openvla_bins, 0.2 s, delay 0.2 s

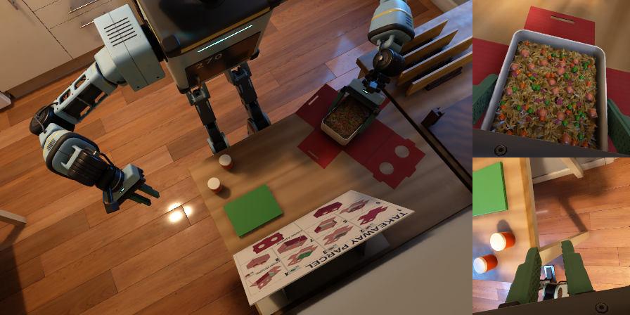R -246 116 959, 57 43 70, -74 65 19, 24. L 366 -128 1102, -46 76 46, -69 -63 36, 110. Base. Camera 1038, -11 -39 -91

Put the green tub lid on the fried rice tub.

130 129 128 128 128 128 56 131 123 124 128 128 128 255 128 128 128
